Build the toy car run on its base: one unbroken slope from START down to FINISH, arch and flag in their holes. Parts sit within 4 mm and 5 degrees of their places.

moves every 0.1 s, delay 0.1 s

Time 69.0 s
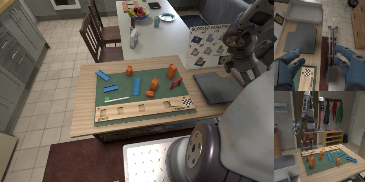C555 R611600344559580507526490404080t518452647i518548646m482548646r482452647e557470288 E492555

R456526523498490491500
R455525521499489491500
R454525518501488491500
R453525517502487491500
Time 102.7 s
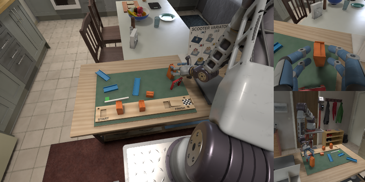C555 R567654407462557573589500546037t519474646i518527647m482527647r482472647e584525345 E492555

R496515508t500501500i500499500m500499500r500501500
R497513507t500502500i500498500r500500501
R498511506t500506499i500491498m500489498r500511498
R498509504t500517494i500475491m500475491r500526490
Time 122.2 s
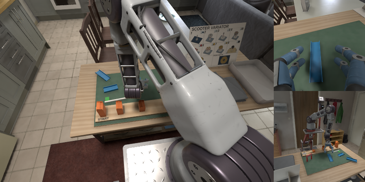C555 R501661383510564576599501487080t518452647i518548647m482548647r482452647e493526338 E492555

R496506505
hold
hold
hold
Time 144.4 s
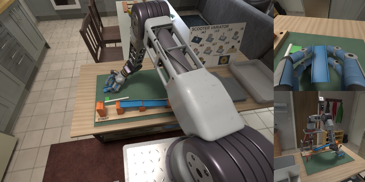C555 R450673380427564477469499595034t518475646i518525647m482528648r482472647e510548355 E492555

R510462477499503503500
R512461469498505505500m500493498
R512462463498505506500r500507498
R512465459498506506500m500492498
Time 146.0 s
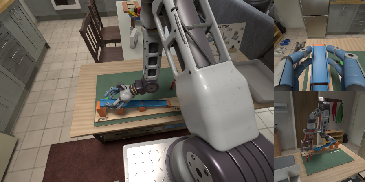C555 R461643334414549488485499599034t518475647i518525647m482528647r482473647e515518344 E492555

R499502500499501501500m500487497
R499504499499501503500r500512497
R499505499499500503500r500513497
R499504500m500486497
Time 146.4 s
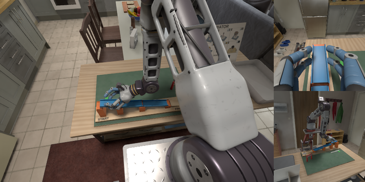C555 R461644333413547488486500599034t518475647i518525647m482527647r482473647e515520345 E492555

R499504500m500486496
R499504500r500514497
R499505500m500485496
R499505500r500515496
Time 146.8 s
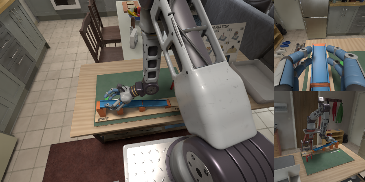C555 R461645333412546487486500599034t518475647i518525647m482527647r482473647e514522346 E492555

R499505500m500485496
R500504499
R500504499m500484496r500516496
R500503500
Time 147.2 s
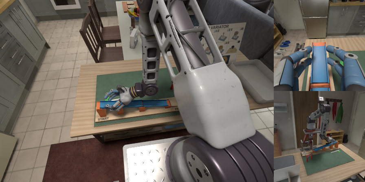C555 R460647333412546487486500599034t518475647i518525647m482527647r482473647e513524347 E492555

Rr500517495
R500500500
Rm500483495
Rr500517495
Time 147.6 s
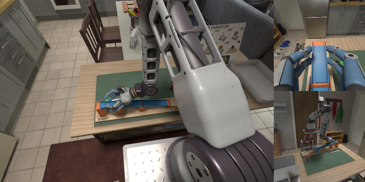C555 R460648333412546487486500599034t518475647i518525647m482527647r482473647e513525347 E492555

Rr500518495
hold
Rm500482495
Rt500496500i500503500m500485495r500515495
R500499500t500493500i500507500m500489496r500511496
Rt500490500i500510500m500494497r500506497
R500498500t500489500i500511500m500499498r500501498
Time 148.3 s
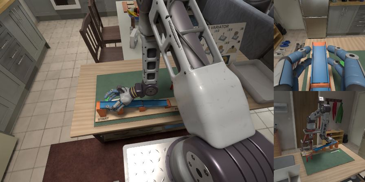C555 R460648333412546487486500599043t518470647i518529647m482527646r482473646e513524347 E492555

R501498501i500509500m500503498r500498498
R504496501t500495500m500505499r500496499
R508494502m500506500r500495500
R512491504500501500500m500508501r500492501
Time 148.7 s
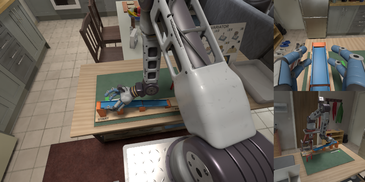C555 R461646333412546487486500599062t518461647i518539647m482531645r482470645e514523347 E492555

R520489508501503499500m500508502r500492502
R533488513504507496500r500493502
R540489516507509492500r500496501
R539492516510507489500
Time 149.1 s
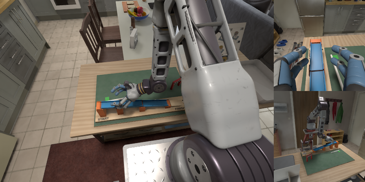C555 R472642338413550495493496600063t518460647i518539647m482539647r482461647e523518346 E492555

R533495515512503487500
R530497514513501485500
R529498513513500484500
R529498513513499484500
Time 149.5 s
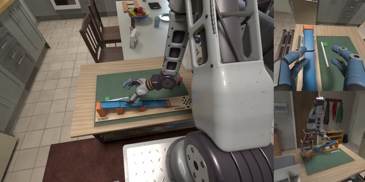C555 R487640345425565510495480598063t518460647i518539647m482539647r482460647e533506341 E492555

R530499514512498484500
R530499515511497483500
R531500515510497483500
R532500515509497483500
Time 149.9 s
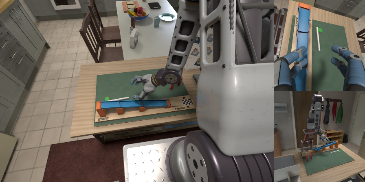C555 R500640351441578520485465593063t518460647i518539647m482539647r482460647e537497334 E492555

R533501516507496482500
R533501517506496481500
R535501518505496481500
R537501519504495481500
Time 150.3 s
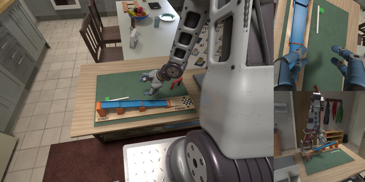C555 R515641358461588526471462588063t518460647i518539647m482539647r482460647e540492329 E492555

R538502520502495480500
R540503522500495480500
R536503519499496483500
R527502515499497488500
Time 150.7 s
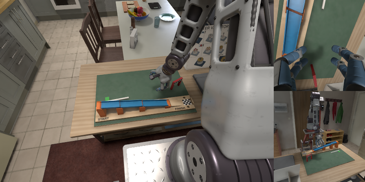C555 R532642367485595526454470584063t518460647i518539647m482539647r482460647e542490327 E492555

R519501511498498492500
R516501510498499493500
R515502509498499494500
R515502509498499494500
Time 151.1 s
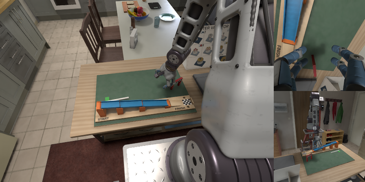C555 R541643372497597523448479583063t518460647i518539647m482539647r482460647e544492328 E492555

R519502511497499493500
R524502514495498492500
R528503515494498493500
R529504516493499493500
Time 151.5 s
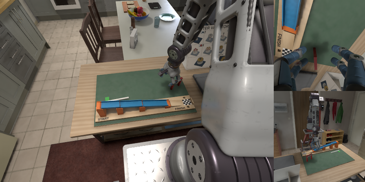C555 R550644376506598518445488583063t518460647i518539647m482539647r482460647e545494330 E492555

R535507519494500494500
R539510521495502495500
R533513517497503497500
R521513511499503498500
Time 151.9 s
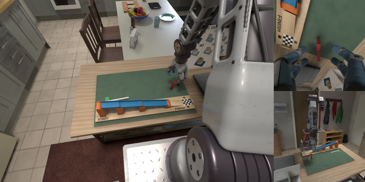C555 R565648383513599510446499584063t518460647i518539647m482539647r482460647e552499336 E492555

R511508506
R504503502
hold
hold
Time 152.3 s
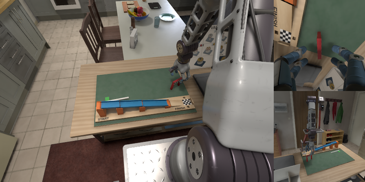C555 R569651385514599509447500585063t518460647i518540647m482539647r482460647e555504339 E492555

R500504501t500502500i500498500m500498500r500502500
R501509501t500505500i500495500m500495500r500505500
R502513502t500509500i500491500m500491500r500509500
R502513501501500500500t500510500i500489500m500489500r500511500
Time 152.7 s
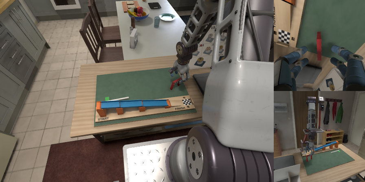C555 R569653386514599509447500585058t518463647i518537647m482537647r482463647e555505340 E492555

R501513501t500511500i500488500m500488500r500512500
R501513500t500511500i500488500m500488500r500512500
R501511501t500511500i500488500m500488500r500512500
R501509500t500511500i500488500m500488500r500512500
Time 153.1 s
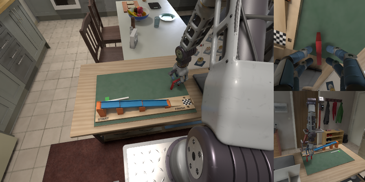C555 R570659386514598510447499585030t518477647i518523647m482523647r482476647e556509343 E492555

R501507501t500508500i500495500m500492500
R501505501t500508497i500487495m500488495r500512495
Rt500501500i500498500m500498500r500502500
R500501500t500501499i500497499m500497499r500503499
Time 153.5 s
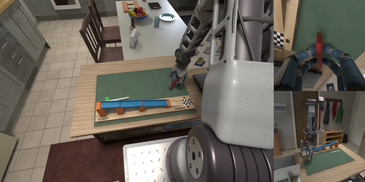C555 R570661386514598510448499585010t518487646i518513646m482513646r482487646e557512345 E492555

Rt500512495i500484493m500483493r500518493
Rt500523489i500469483m500468482r500532482
Rt500527485i500463477m500462476r500538476
Rt500525486i500465478m500464477r500536477
R500498499t500523488i500468481m500467480r500533480
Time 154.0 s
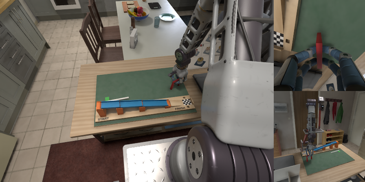C555 R570661386514598510448499585007t518489645i518512645m482512646r482488646e557512345 E492555

R501490496t500521488i500469482m500468481r500532481
R503482492500499500500t500521489i500470483m500469482r500531482
R504481487500493500500t500520490i500471484r500530483
R505484484500487500500m500470483
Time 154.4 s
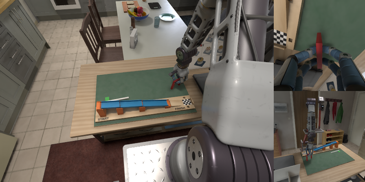C555 R571657385514598510447499585007t518489645i518512645m482512646r482488646e557508342 E492555

R506488484499484500500
R506491485499483499500i500472484r500529483
R505494486499482499500
R505494485500481500500
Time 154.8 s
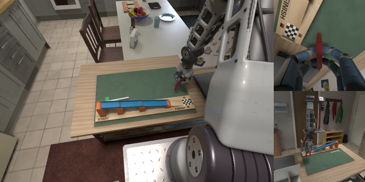C555 R573652378512598512430500572007t518489645i518512645m482512646r482488646e559502337 E492555

R505495485500482500500
R505495484500482500500
R505496484500482500500
R506496484500482500500
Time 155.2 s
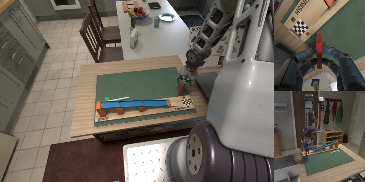C555 R575650372509598515413500550007t518489645i518512645m482512646r482488646e563498333 E492555

R505497484500482500500
R506497483500482500500
R506498483500482500500
R506498482500482500500
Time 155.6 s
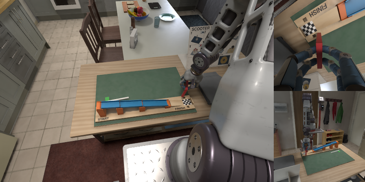C555 R578648366505598517403500525007t518489645i518512645m482512646r482488646e567496329 E492555

R506499483501482499500
R506501482501482499500t500519490i500473485m500471484r500529484
R507505481501484500500
R506508481500486501500
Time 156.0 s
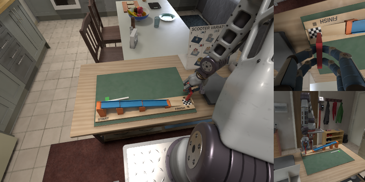C555 R580648358501598519400501499007t518489645i518512645m482512646r482488646e572494326 E492555

R505511486499491501500
R503513492
R501509497
hold
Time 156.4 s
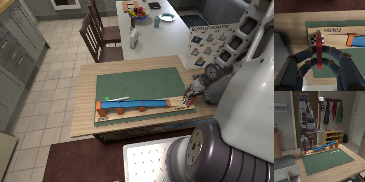C555 R582652352497598518401500485007t518489645i518512645m482512646r482488646e578497327 E492555

R500500500
hold
hold
hold
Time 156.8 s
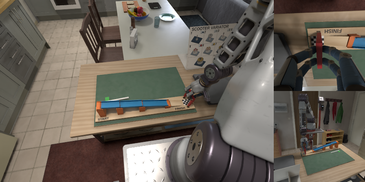C555 R582653352497598518401500485007t518489645i518512645m482512646r482488646e578498327 E492555

R500502500499499500500
R501504500
R501504500
R501504500499500499500
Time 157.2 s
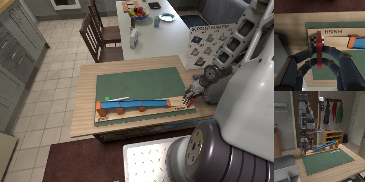C555 R582654352497598517401499485007t518489645i518512645m482512646r482488646e578499328 E492555

R500505500
R500506500
R501505500
R500504500
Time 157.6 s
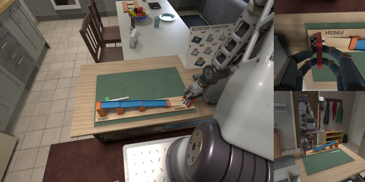C555 R583656352498599516401500484007t518489645i518512645m482512646r482488646e578501330 E492555

R500504500
R500504500
R500505500
R500505500
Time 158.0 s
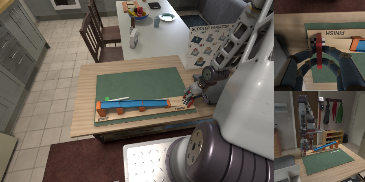C555 R583658352498599516401500484007t518489645i518512645m482512646r482488646e579502331 E492555

R500506500
R500506500
R500506500
R500506500
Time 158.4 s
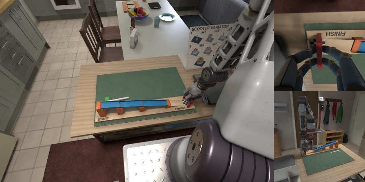C555 R583660352498599516401500484007t518489645i518512645m482512646r482488646e580504332 E492555

R500506500i500472485m500470483r500529483
R500500500t500520490i500471484r500530483
R500500500500500500500
Rt500521489i500470483m500469482
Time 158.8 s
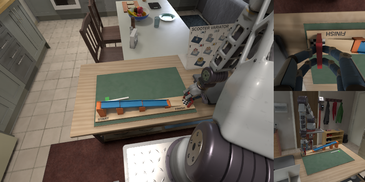C555 R583660352498599517401500484007t518489645i518512645m482512646r482489646e580504332 E492555

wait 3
Rt500520490i500472486m500470483
Rt500512495i500480491m500480491r500520491
Rt500488505i500506504m500505504r500494504
Rt500460507i500532506m500540506r500465507
Rt500441501i500552503m500551504r500449504
Ri500552498m500545499r500455499
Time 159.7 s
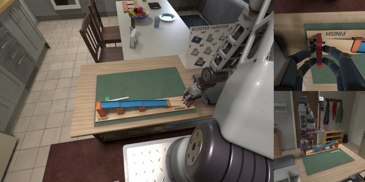C555 R583660352498599517401500484028t518475651i518519649m482520650r482480650e580504332 E492555

Rt501475494i500536494m500532493r500465493
Rm500518495
Rt500497499i500507498
Rt500499500m500504499r500496499
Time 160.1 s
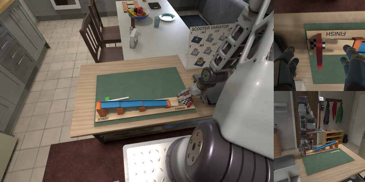C555 R583660352498599517401500484126t519428647i518571647m482570648r482430648e580504332 E492555

Rt500498500
Rt500499500
R500496500
R500487499
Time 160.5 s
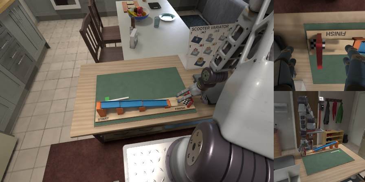C555 R583660352498599517401500484126t519426647i518574647m482574647r482426647e580504332 E492555

R500479498
R500475499
R500475499
R500478498
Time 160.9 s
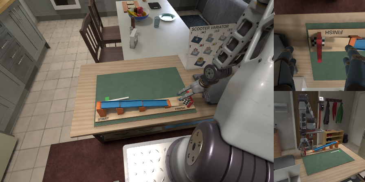C555 R583653352498599517401500485126t519426647i518574647m482574647r482426647e577498327 E492555

R500481498
R500484499
R500485499499500501500
R500486500
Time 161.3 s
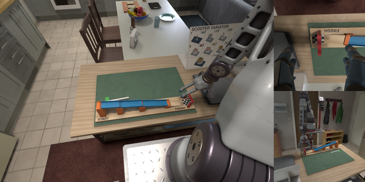C555 R583644351498598517401501485126t519426647i518574647m482574647r482426647e575490320 E492555

R500488499
R500490499
R500493499
hold
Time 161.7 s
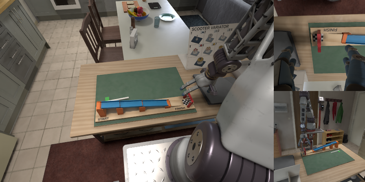C555 R583638351498599517401500485126t519426647i518574647m482574647r482426647e572486315 E492555

hold
hold
B500501500
B500507500
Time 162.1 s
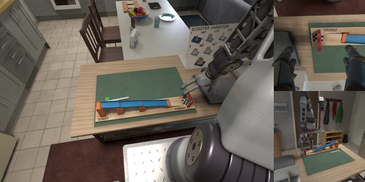C555 R583638351497599517401500485126t519426647i518574647m482574647r482426647e572486315 E492555

B500516500
B500526500
B499534500
B499543500
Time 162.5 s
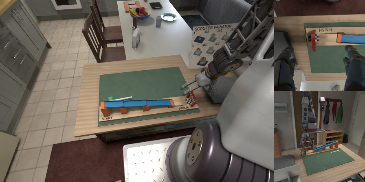C555 R583638351497599517401500485126t519426647i518574647m482574647r482426647e574486315 E492555

B500550501
B499557501
B499562500
B500566500
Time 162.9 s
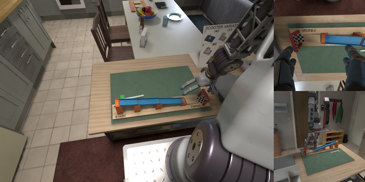C555 R583638351497599517401500484126t519426647i518574647m482574647r482426647e576486316 E492555

B499569500
B498571500
B499572500
B500571501
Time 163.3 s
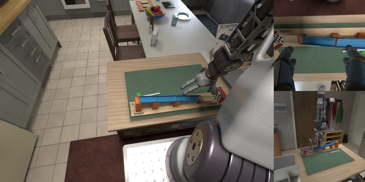C555 R583638351497599517401500485126t519426647i518574647m482574647r482426647e576486316 E492555

B499568501
B499565500
B500560500
B499555500
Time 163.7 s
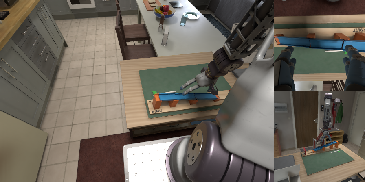C555 R583638351498599517401500485126t519426647i518574647m482574647r482426647e576486315 E492555

B499548501
B500540500
B500532500
B500523500
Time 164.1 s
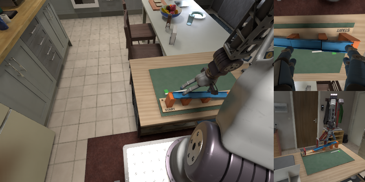C555 R583638351498599517401500485126t519426647i518574647m482574647r482426647e574486315 E492555

B500514500
hold
hold
hold
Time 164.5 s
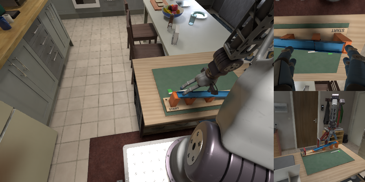C555 R583638351498599517401500485126t519426647i518574647m482574647r482426647e572486315 E492555

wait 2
E496499
E476494
E447487
E422481
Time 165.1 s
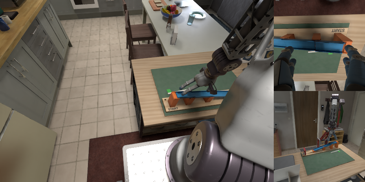C555 R580638353497599517402500482126t519426647i518574647m482574647r482426647e571486317 E491555

E415479
E432483
hold
hold
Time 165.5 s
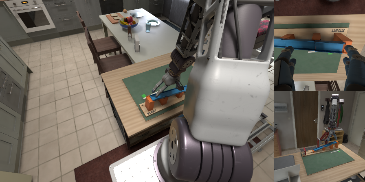C550 R538639371492599515412500452126t519426647i518574647m482574647r482426647e541487333 E472550

hold
hold
hold
hold
hold
